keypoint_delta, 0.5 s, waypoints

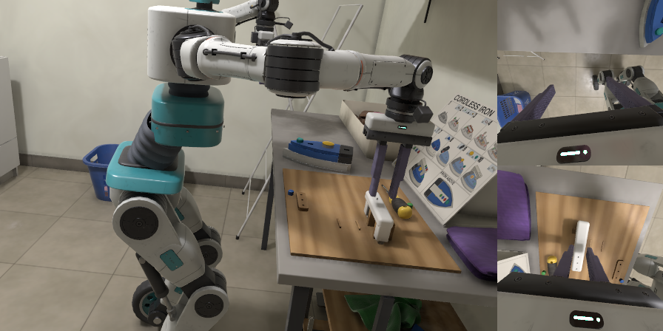R 330 346 817, 0 100 0, -100 0 8, 31. L 64 240 1529, 0 100 0, 13 0 -99, 128. Base. Camera 451, 4 36 93, 100 -10 0

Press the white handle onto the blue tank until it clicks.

R501541500512500499486500501 L500500500 B500500500
